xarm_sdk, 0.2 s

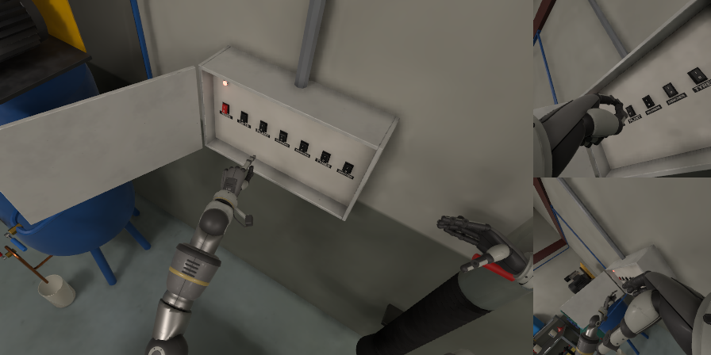R 401 -172 1501, 20 97 -15, 98 -20 1, 81, tips 13 -10 103, 18 89 104, 3 90 105, -11 90 102, -24 88 86. L 800 136 1284, 62 -54 -57, -59 16 -79, 0, tips 28 -65 79, 24 -93 102, 4 -34 54, -9 -32 49, -19 -32 46. Camera 212 285 2014, 60 -21 -77, -23 -97 9
right.set_servo_cartesian([401.4, -171.9, 1501.5, 177.8, -81.1, 80.4])
right.set_gripper_position(850)
right.move_thumb(12.5, -10.4, 103.3)
right.move_index(17.8, 89.0, 104.3)
right.move_middle(3.3, 89.6, 105.3)
right.move_ring(-10.6, 89.9, 102.2)
right.move_little(-23.7, 87.8, 85.8)
left.set_servo_cartesian([800.4, 135.5, 1283.7, -126.0, -12.8, -121.8])
left.set_gripper_position(0)
left.move_thumb(28.0, -65.4, 79.4)
left.move_index(24.4, -92.5, 102.0)
left.move_middle(4.3, -34.2, 54.1)
left.move_ring(-8.6, -31.9, 49.3)
left.move_little(-18.6, -31.8, 45.7)

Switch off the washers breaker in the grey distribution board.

finish()
